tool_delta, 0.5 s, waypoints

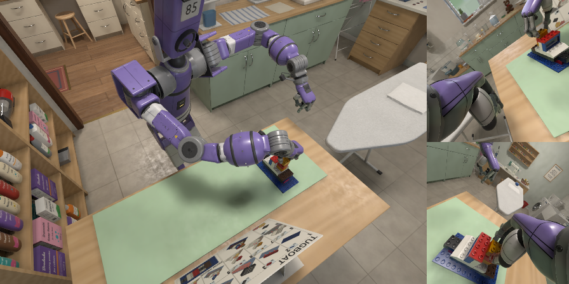R 275 732 478, 0 100 0, 86 0 51, 26, tips 16 25 124, 24 65 126, 6 66 125, -10 44 56. L 402 729 758, 0 100 0, -54 0 84, 0, tips 21 -44 80, 18 -45 123, 6 -43 74, -10 -40 66. Base. Camera 1729, -3 79 62, 100 3 0

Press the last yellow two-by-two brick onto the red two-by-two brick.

R500497502500500500486t504530490i498483495m499486494r500500500 L500500500t501500500i500498500m500499500r500500500 B500500500
